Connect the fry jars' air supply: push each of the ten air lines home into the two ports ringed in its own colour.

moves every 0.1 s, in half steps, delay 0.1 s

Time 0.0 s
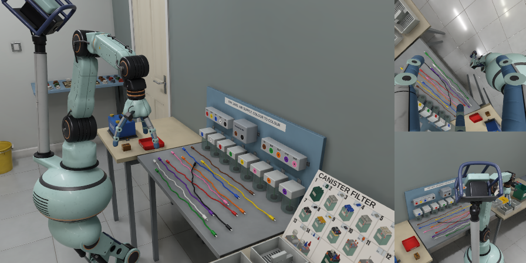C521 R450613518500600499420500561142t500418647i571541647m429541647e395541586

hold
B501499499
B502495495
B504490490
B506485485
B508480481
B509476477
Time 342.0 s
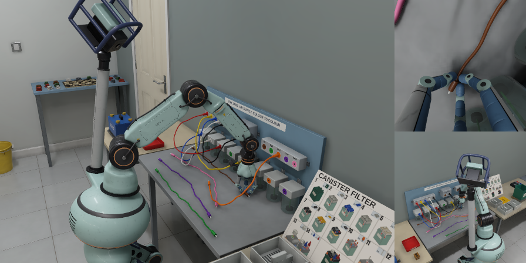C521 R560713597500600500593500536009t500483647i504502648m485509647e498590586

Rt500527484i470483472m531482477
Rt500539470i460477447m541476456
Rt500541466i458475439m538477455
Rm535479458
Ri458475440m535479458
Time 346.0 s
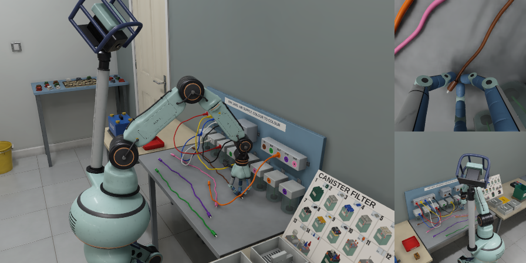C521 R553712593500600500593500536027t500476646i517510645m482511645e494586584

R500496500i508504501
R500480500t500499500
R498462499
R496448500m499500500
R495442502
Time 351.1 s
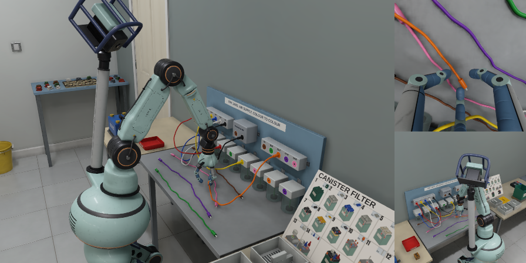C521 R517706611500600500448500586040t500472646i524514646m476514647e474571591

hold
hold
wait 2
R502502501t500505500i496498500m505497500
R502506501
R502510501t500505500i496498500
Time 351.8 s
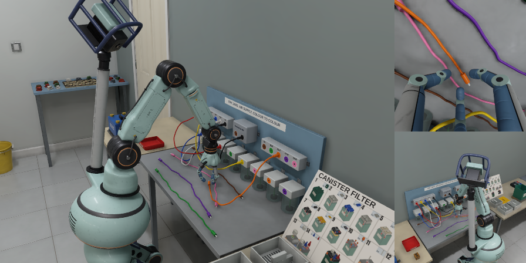C521 R518706612500600500449500586036t500474646i523513646m478513647e475571592

R499512502500502500500t500503499i496497499m505497498
R499512502t500513495i484491493m516490492
R500510500500502500500t500504499i495497498m505497498
R502510501t500509497i489494495m511494495
R502512501t500493503i508504504m491505504
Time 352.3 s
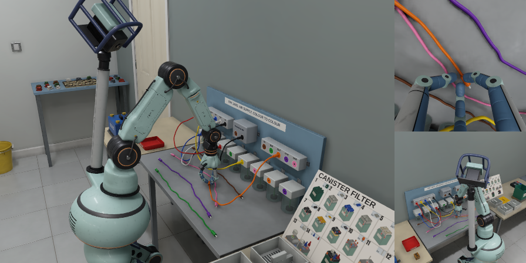C521 R518709612500600500450500587011t500484644i512507643m490506643e477573593

R500512500
R500512500
R500512500
R500510500
R500510500
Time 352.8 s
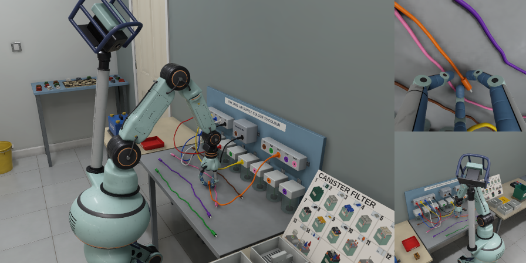C521 R518713612500600500450500587027t500478647i519510646m482510646e479575594

R500512500
R500500500
hold
hold
hold
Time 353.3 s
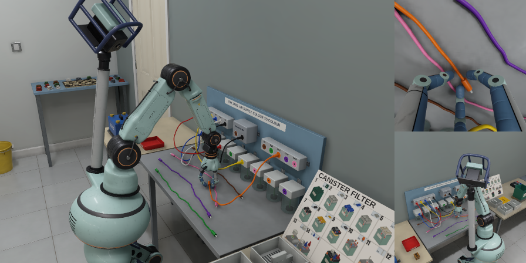C521 R519713612500600500450500587028t500478646i519511647m481511646e479575594

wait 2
Rt500505500i496498500m504498500
R500502500500502500500
Rt500505500i496498500
Rt500505500i496498500m504498500
R500502500i496498500m504498500
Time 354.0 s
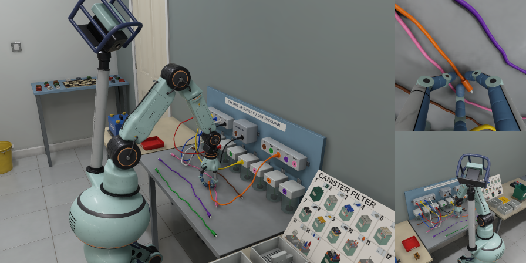C521 R518713612500600500451500587017t500484646i515509647m485508646e479575594

Rt500504500i496498500m504498500
Rt500504500i500501500m504498500
Rt500505500i500501500m505498500
Rt500505500m505497500
Rt500505500m505497500
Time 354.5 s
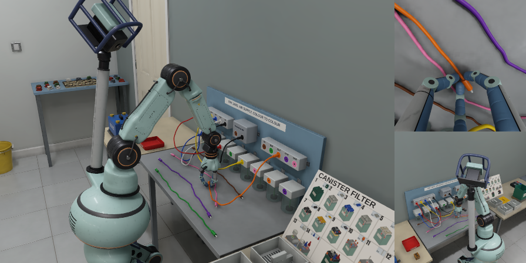C521 R519713612500600500451500587010t500491647i515508647m489506647e479575594

Rt500505500m506497500
Rt500505500m506497499
Rt500506500m506497499
Rt500506499m507497499
Ri498499499m507496499
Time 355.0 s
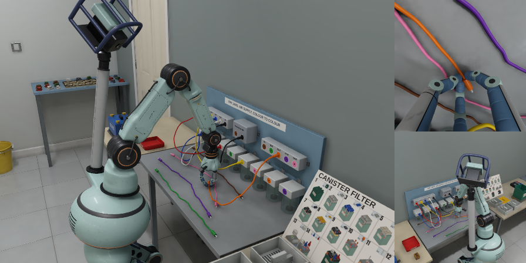C521 R519712612500600500451500587005t500496648i516509647m492504649e479575594

Rm508496498
Rt500520488i478488487m524486482
Rt500534473i461478467m540477459
Rt500542458i455474447m546473435
R496504498t500541459i458475449m546473436
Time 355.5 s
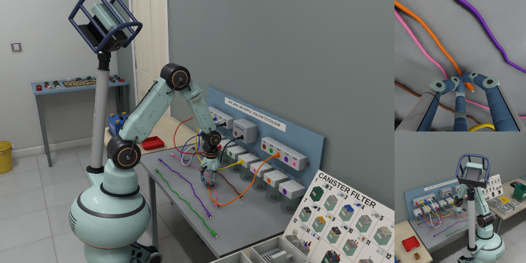C521 R519713612500600500451500587000t500498647i510506645m494504648e479575594

R491494496t500540460i459476450m545473437
R482484491t500540461i460476451m545473438
R475482487t500537467i463477459m543474447
R470484485t500533473i467480468m539476457
R477478488t500528479i472483476m535479466
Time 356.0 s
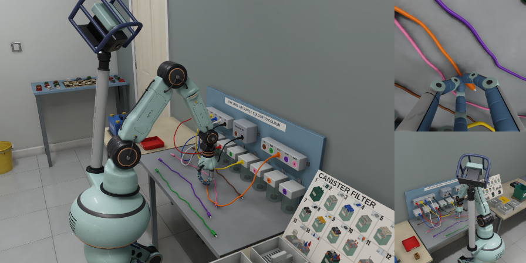C521 R513709610500600500451500587000t500499647i509506645m494505648e474571591

R487468494t500523484i478486483m529482475
R495466497t500522485i478487484m529483476
R498472499
R500482500
hold
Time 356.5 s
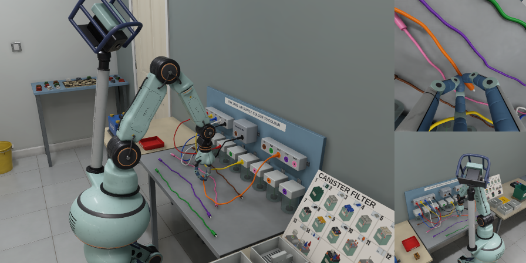C521 R512702609500600500451500587000t500498647i510506645m493504648e468566588

hold
hold
hold
hold
hold
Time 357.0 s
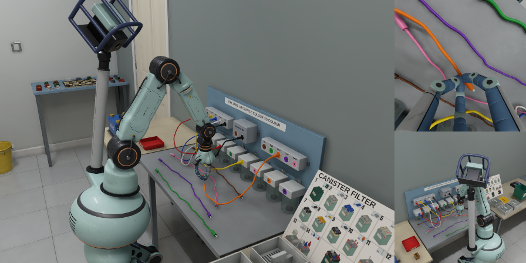C521 R512702609500600500451500587000t500498647i510506645m493504648e468566588

hold
hold
hold
hold
hold
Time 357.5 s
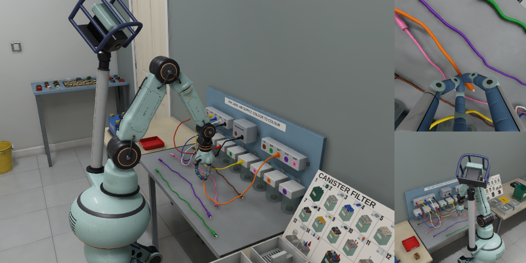C521 R512702609500600500451500587000t500498647i510506645m493504648e468566588

hold
hold
hold
hold
hold
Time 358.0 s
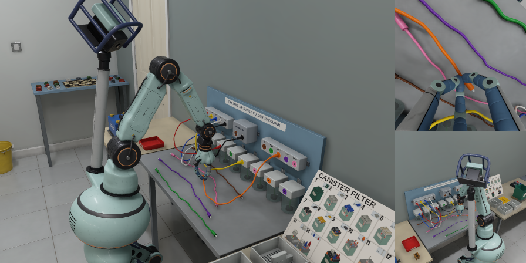C521 R512702609500600500451500587000t500498647i510506645m493504648e468566588

hold
hold
hold
hold
hold
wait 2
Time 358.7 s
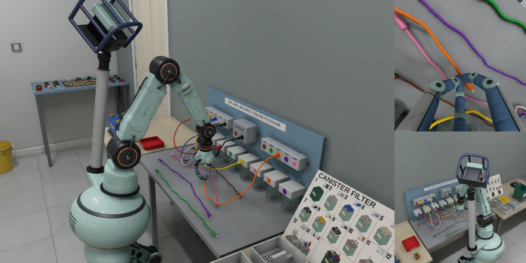C521 R512702609500600500451500587000t500498647i510506645m493504648e468566588

hold
hold
hold
hold
hold
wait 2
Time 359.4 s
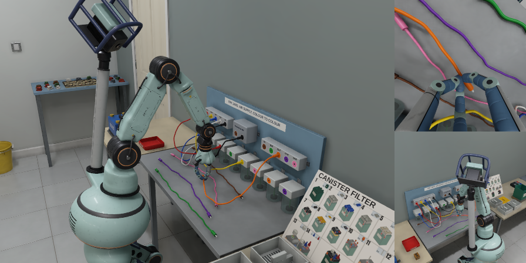C521 R512702609500600500451500587000t500498647i510506645m493504648e468566588

hold
hold
hold
hold
hold
hold
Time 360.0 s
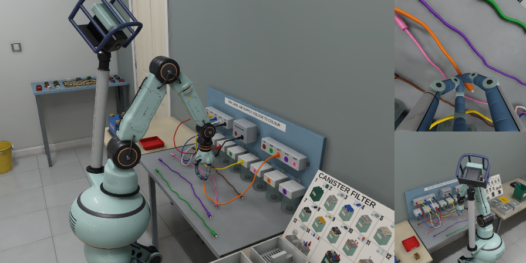C521 R512702609500600500451500587000t500498647i510506645m492504648e468566588

hold
hold
hold
hold
hold
hold
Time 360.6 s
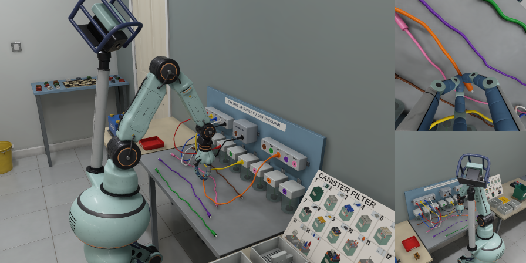C521 R512702609500600500451500587000t500498647i510506645m492503648e468566588

hold
hold
hold
hold
hold
hold
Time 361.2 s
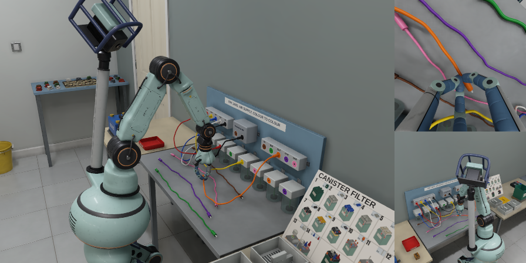C521 R512702609500600500451500587000t500498647i510506645m492503648e468566588

hold
hold
hold
hold
hold
hold
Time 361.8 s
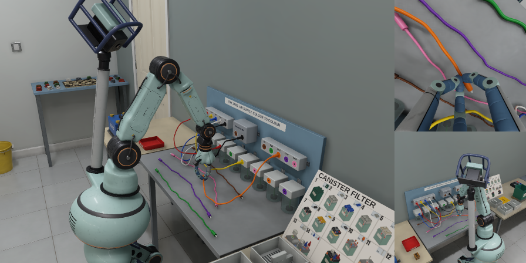C521 R512702609500600500451500587000t500498647i510506645m492503649e468566588

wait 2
R500480500
R500456500
R500430500
R500412500
R500400500t500525483i476485481m533483472
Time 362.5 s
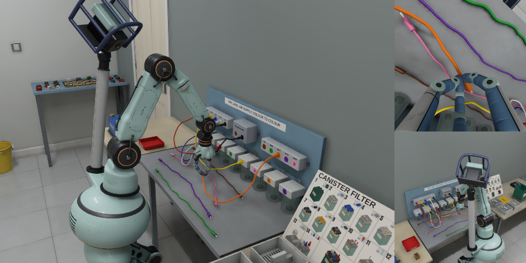C521 R512690609500600500451500587000t500498647i510506645m492503649e458561583

R500398500t500529479i471483476m537480466
R503400499t500532474i467480469m540478458
R504408493t500535470i464478464m543477452
R512450472501512498500t500538465i462477457m545475444
R521500450501526494500t500540461i459475451m547475437
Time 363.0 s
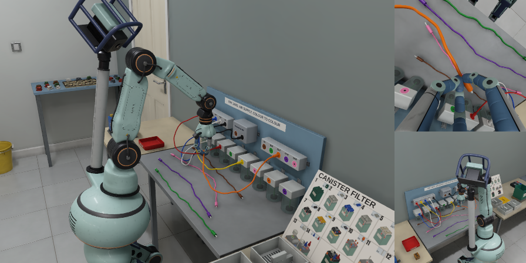C521 R512666608501600500451500587000t500499647i509507645m492503648e445556577

R527534437500532491500t500539463i461476455m546475441
R524546438501534489500t500534470i465478464m543477451
R524552438499536488500t500536468i464477461m544476448
R523550440499534488500t500538464i461476455m546475441
R524552438497534487500t500540461i460475452m547475437
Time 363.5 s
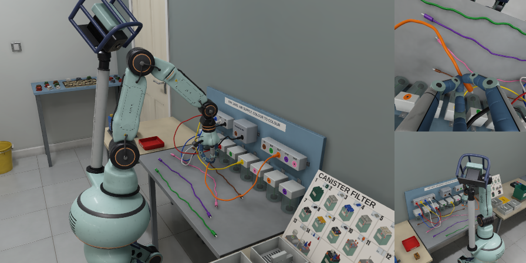C521 R519674591510599500481502598000t500499647i509507644m492503648e449556576

R525548441497534487500
R537544445496534489500
R549534451495534488500
R564520463495534488500
R573506474494534490500
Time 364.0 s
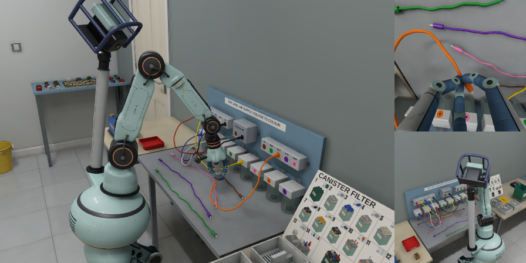C521 R530686576519598493514504599000t500499646i509507644m493503648e461560577

R581502478492536489500
R582502479492536489500
R581502480492534489500
R580502484491532491500t500538464i461476455m546475441
R581502496493530492500
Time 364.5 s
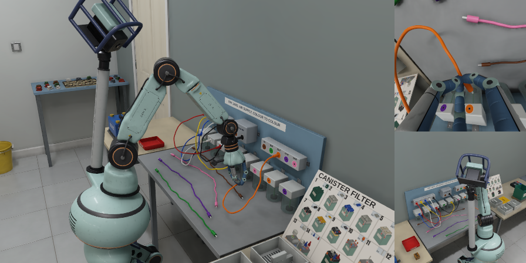C521 R552686570523595480546508589000t500499646i509507644m492503648e475568578

R574504508495526493500t500539461i460475452m547475437
R559506516496516496500t500536467i463477460m545476446
R541506516t500532473i467479468m541478456
R521502511t500527479i472482476m537481465
Rt500522485i478486484m531484475
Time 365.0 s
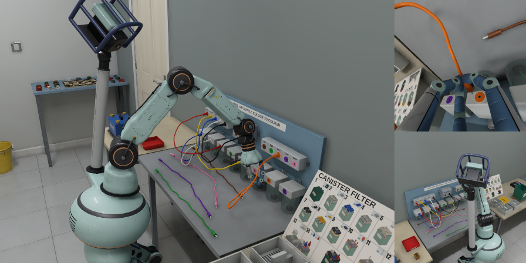C521 R568688572523593472559509580000t500499646i509507644m492502648e485576581

Ri479486484
R500500500t500522485i478486484
hold
hold
hold
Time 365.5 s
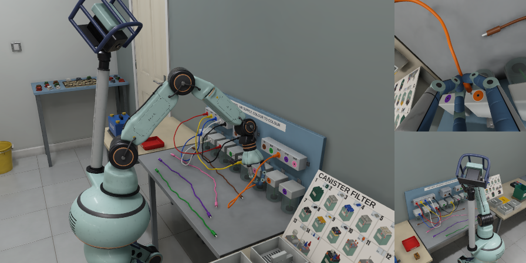C521 R569688573523593473559509580000t500499647i510507645m492502649e485576581

hold
Rm531485475
hold
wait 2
R500500500496492507500
R501500503491486513500
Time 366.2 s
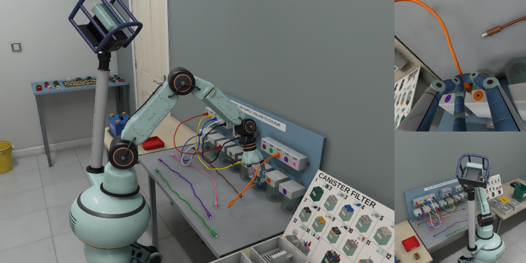C521 R568688572523593472558509581000t500499647i510507645m492502649e485576581

R501500503489482517500
R502498501489484517500
R500498500493490510500
hold
hold
